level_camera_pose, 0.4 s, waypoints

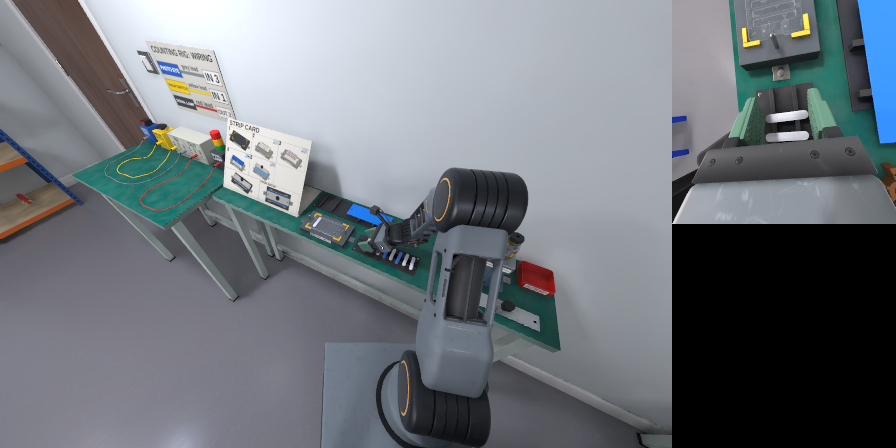R 111 633 493, -66 67 34, 46 0 89, 54. Base. Camera 667, 0 74 67, 100 0 0
R528658373434567534546500589054 B500500500

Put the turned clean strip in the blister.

R517648379434567534546500589052
